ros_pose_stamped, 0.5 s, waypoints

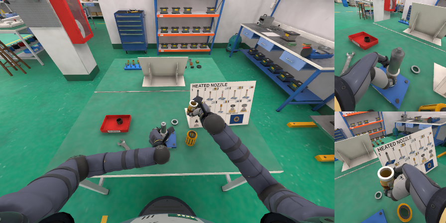R 557 -132 211, 48 51 -71, 73 -68 0, 30, tips 16 23 124, 23 69 125, 6 68 125, -10 43 56, -22 41 51. L 494 23 88, 55 -40 -73, -60 -80 -1, 30, tips 14 -24 124, 24 -69 126, 6 -69 125, -10 -43 56, -22 -42 51. Base. Head 0 48. Camera 129 0 685, 67 0 -74, 0 -100 0
right_pose: {position: {x: 0.5572, y: -0.1323, z: 0.2109}, orientation: {x: -0.848, y: -0.369, z: -0.350, w: 0.150}}
right_gripper: {position: 0.0300}
right_thumb: {thumb_x: 0.0155, thumb_y: 0.0233, thumb_z: 0.1241}
right_index: {index_x: 0.0235, index_y: 0.0689, index_z: 0.1252}
right_middle: {middle_x: 0.0062, middle_y: 0.0678, middle_z: 0.1251}
right_ring: {ring_x: -0.0098, ring_y: 0.0426, ring_z: 0.0560}
right_little: {little_x: -0.0219, little_y: 0.0413, little_z: 0.0511}
left_pose: {position: {x: 0.4943, y: 0.0232, z: 0.0884}, orientation: {x: 0.882, y: -0.293, z: 0.351, w: 0.113}}
left_gripper: {position: 0.0303}
left_thumb: {thumb_x: 0.0140, thumb_y: -0.0235, thumb_z: 0.1242}
left_index: {index_x: 0.0243, index_y: -0.0685, index_z: 0.1256}
left_middle: {middle_x: 0.0059, middle_y: -0.0691, middle_z: 0.1253}
left_ring: {ring_x: -0.0098, ring_y: -0.0430, ring_z: 0.0558}
left_little: {little_x: -0.0220, little_y: -0.0420, little_z: 0.0505}
base: {forward: 0.0000, left: 0.0000, turn_left: 0.000}
head: {pan: 0.001, tilt: 0.837}

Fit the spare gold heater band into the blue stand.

right_pose: {position: {x: 0.5569, y: -0.1324, z: 0.2115}, orientation: {x: -0.848, y: -0.369, z: -0.350, w: 0.150}}
right_gripper: {position: 0.0153}
right_thumb: {thumb_x: 0.0190, thumb_y: 0.0503, thumb_z: 0.1151}
right_index: {index_x: 0.0215, index_y: 0.0530, index_z: 0.1203}
right_middle: {middle_x: 0.0058, middle_y: 0.0557, middle_z: 0.1201}
right_ring: {ring_x: -0.0099, ring_y: 0.0428, ring_z: 0.0559}
right_little: {little_x: -0.0215, little_y: 0.0414, little_z: 0.0510}
left_pose: {position: {x: 0.4935, y: 0.0231, z: 0.0544}, orientation: {x: 0.882, y: -0.293, z: 0.351, w: 0.113}}
left_gripper: {position: 0.0156}
left_thumb: {thumb_x: 0.0180, thumb_y: -0.0516, thumb_z: 0.1152}
left_index: {index_x: 0.0214, index_y: -0.0529, index_z: 0.1206}
left_middle: {middle_x: 0.0054, middle_y: -0.0554, middle_z: 0.1198}
left_ring: {ring_x: -0.0099, ring_y: -0.0424, ring_z: 0.0561}
left_little: {little_x: -0.0214, little_y: -0.0417, little_z: 0.0508}
